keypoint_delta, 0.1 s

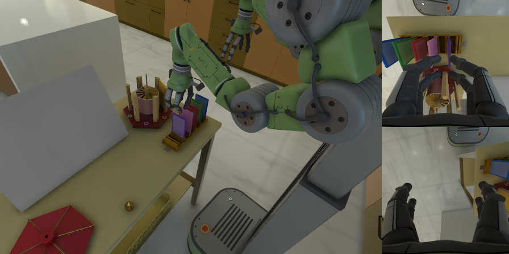R 247 416 943, 0 100 0, -67 0 -74, 126, tips 18 -74 147, 18 74 147, -18 74 147, -18 -74 147. L 5 507 636, -1 100 0, -59 0 -81, 16, tips 18 15 147, 18 -16 147, -18 -16 146, -18 16 146. Base. Camera 1480, 7 69 72, 100 -10 0

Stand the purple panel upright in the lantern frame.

R500500500500500500500500500 L506504487499501493502501502t500500500i500500500m500500500r500500500 B500500500
